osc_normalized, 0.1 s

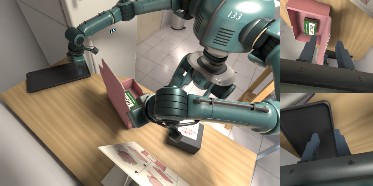R 627 -339 66, 11 -16 -98, 12 98 -15, 32. L 567 126 215, -1 -49 -87, 100 -2 1, 40. Base. Camera 728 333 647, -39 -50 -78, -83 56 6

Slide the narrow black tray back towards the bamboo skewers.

[0.026, 0.006, -0.073, 0.000, 0.000, -0.007, 0.46, 0.000, 0.000, 0.000, 0.000, 0.000, 0.000, 0.27, 0.000, 0.000, 0.000]
